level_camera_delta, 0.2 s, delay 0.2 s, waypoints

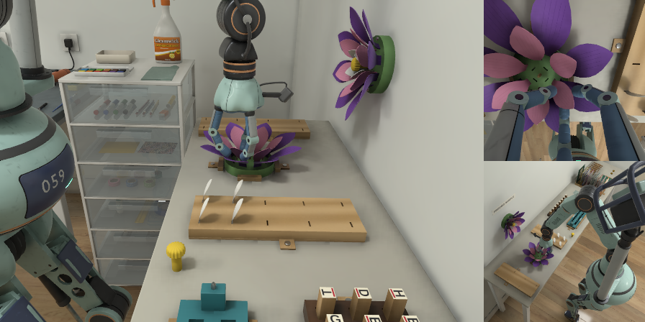R 1 302 667, 1 100 0, -48 1 -88, 28, tips 0 -22 146, 19 11 147, -19 11 147. Base. Camera 365, 1 44 90, 100 -3 0

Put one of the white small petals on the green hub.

R493480488499501500501t500499500i501501500m499501500 B500500500
